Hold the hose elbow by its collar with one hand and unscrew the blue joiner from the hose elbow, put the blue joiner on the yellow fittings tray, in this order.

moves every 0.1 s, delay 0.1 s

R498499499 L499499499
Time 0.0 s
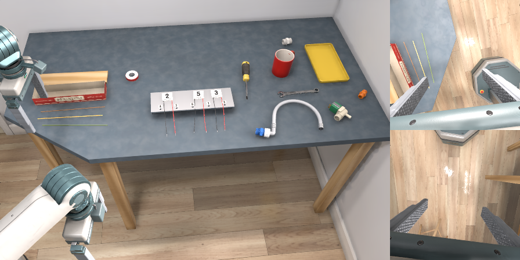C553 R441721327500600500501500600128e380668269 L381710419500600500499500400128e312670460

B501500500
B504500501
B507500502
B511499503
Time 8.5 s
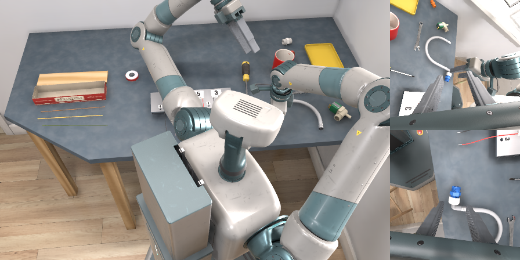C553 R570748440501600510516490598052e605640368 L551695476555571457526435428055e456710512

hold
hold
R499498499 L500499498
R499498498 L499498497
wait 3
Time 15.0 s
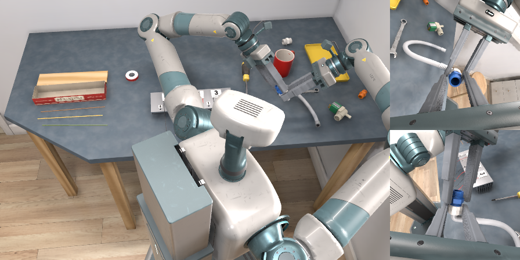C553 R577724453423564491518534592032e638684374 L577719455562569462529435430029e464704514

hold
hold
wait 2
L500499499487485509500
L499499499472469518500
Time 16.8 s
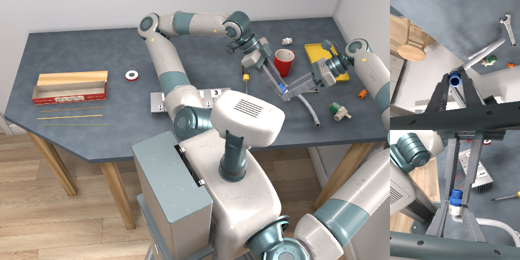C553 R577724453423564491518534592032e638685374 L577719455562569462537517591028e464704514

L499499499459453526500
L499498499459453527500
L499498499459453527500
L499498499459453527500
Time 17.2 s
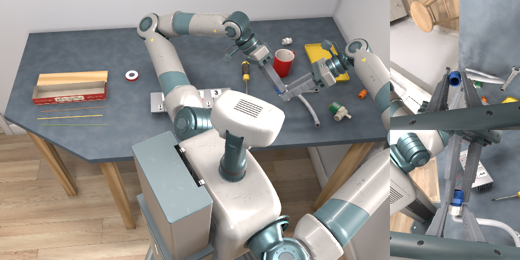C553 R577724453423564491518534592032e638685374 L576719455562569462474564573028e463704514

L498498500459453527500
L498497500459453527500e497499499
L498497500459453527500
L498497500462455525500
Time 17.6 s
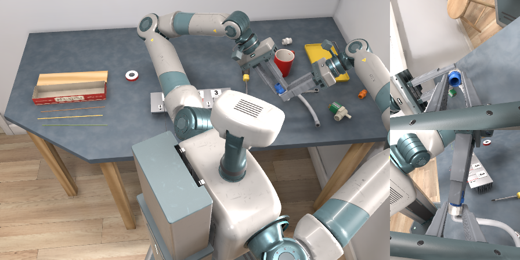C553 R577724453423563492518534592032e638685374 L576719455562569462428569507028e463704514

L498497500473468518500
hold
hold
hold
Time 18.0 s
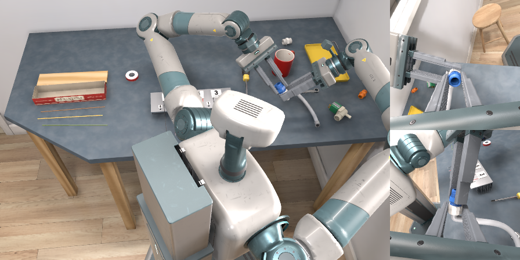C553 R577724453423563492518534592032e638685374 L576719455562569462423544454028e463703514

hold
L498498499501500500514
hold
hold
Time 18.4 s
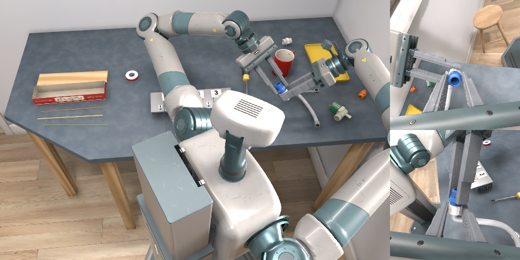C553 R577724453423563492518534592032e638685374 L576719455562569462423543453042e463703514

hold
L500499499502502498500
L500499499514515491500
L500499499527530483500
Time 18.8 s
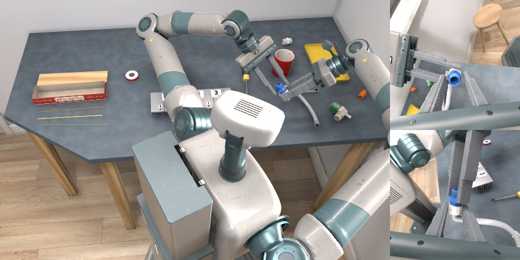C553 R578724453423563492518534592032e638685374 L576718455562569462423545455042e463703514

L500499498537541477500
L500499498540545475500
L500499498540546474500
L500500499540546474500e499501500
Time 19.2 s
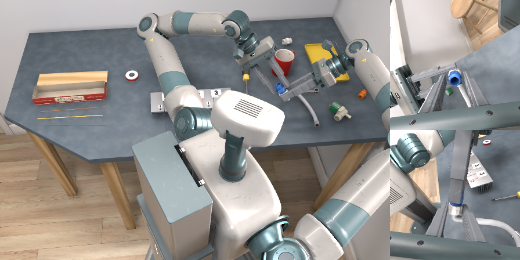C553 R578724453423563492518534592032e638685374 L576718455562569463432571518042e463703514

L500500499540545474500
L499499499540545473500
L499499498540545474500
L500499498541546474500
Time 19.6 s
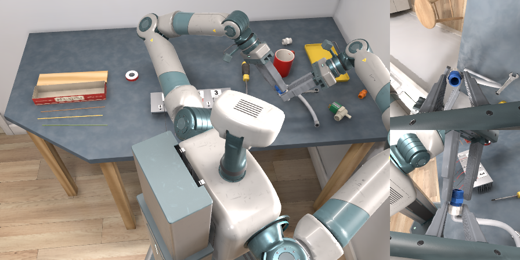C553 R577724453423563492518534592032e638685374 L576719455562569462480560577042e463704514

L500499498541546474500
L500499498541546474500
L500499499540546474500
L500500499540546474500e498498499
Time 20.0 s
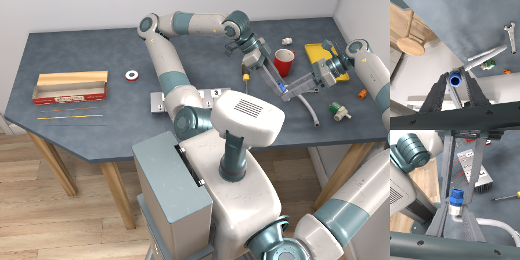C553 R577724453423563492518534592032e638685374 L576719455562569463541512590042e464704514

L500500499540545474500
L500499498540545474500
L499499498541545474500
L500499498541546474500
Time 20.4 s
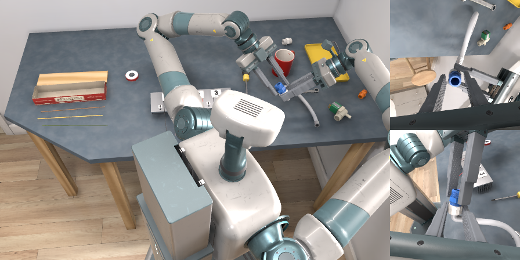C553 R577724453423563492518534592032e638685374 L576719455562569462577457548042e463704514

L500499499541546474500
L500499499540546474500
L499499499540545474500
L499500498541545474500
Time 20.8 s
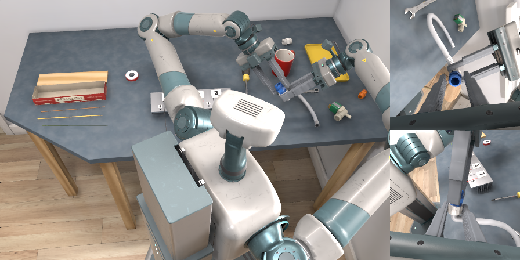C553 R577724453423563492518534592032e638685374 L576719455562569462565428476042e464704514

L500500498541545474500
L500499498541546474500
L500499498541546474500
L500499499538543476500
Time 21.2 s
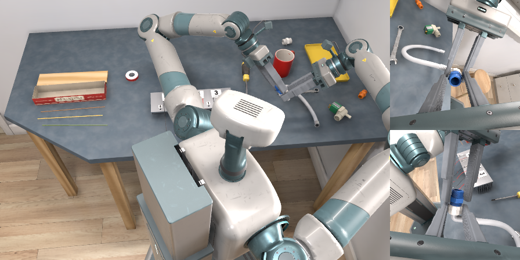C553 R577724453423563492518534592032e638685374 L576719455562569462513443419042e464705514

L500499499527530483500
hold
L499499498
hold
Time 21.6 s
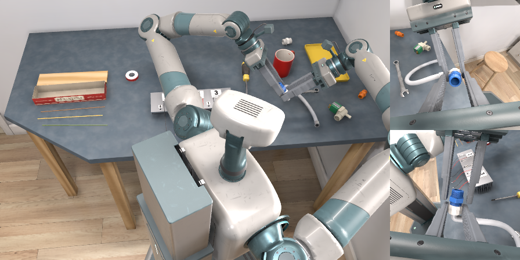C553 R577724453423563492518534592032e638685374 L576719455562569462476471407042e464705514

hold
L500499499500500500476
hold
hold
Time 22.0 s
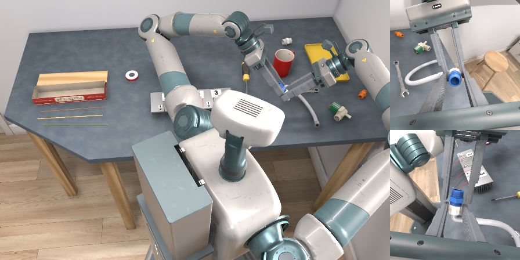C553 R577724453423563492518534592032e638685374 L576719455562569462475471407029e464705514

hold
L499499498498498501500
L499499498487485508500
L499499499474470517500e498496498
L500499499464459523500
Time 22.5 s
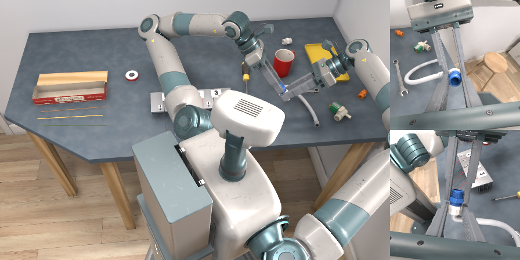C553 R577724453423563491518535592032e638685374 L576719455562569462481467408028e464705514

L500499499460455526500
L500499499459454526500
L499499499460454526500
L499499499460454526500
